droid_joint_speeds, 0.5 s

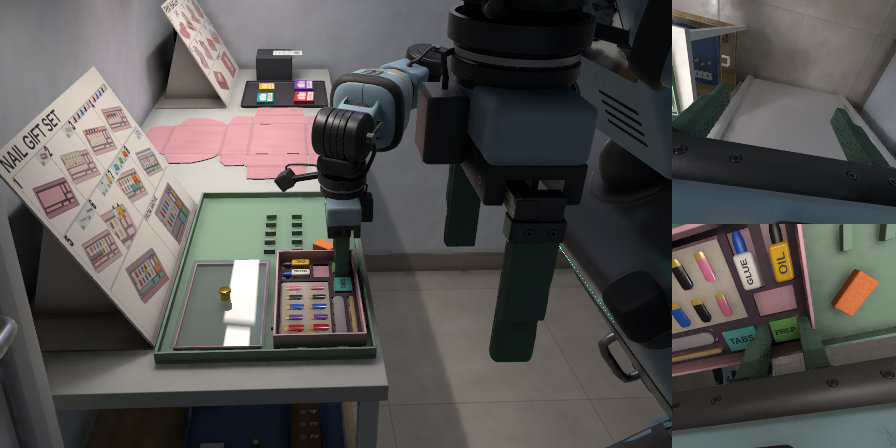R joints 147 60 -105 125 -80 87 63, 437 -266 25, 0 0 -100, 1 -100 0, 30. L joints 27 141 47 99 146 -103 42, 387 261 332, 0 0 -100, 0 100 0, 110. Torso joints 249. Base. Camera 494 582 536, -5 -88 -46, -100 5 2

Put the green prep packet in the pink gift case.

[0.04, -0.01, 0.04, -0.01, 0.06, 0.05, 0.00, 0.73, 0.00, 0.00, 0.00, 0.00, 0.00, 0.00, 0.00, 0.00, 0.000, 0.000, 0.000, 0.000]
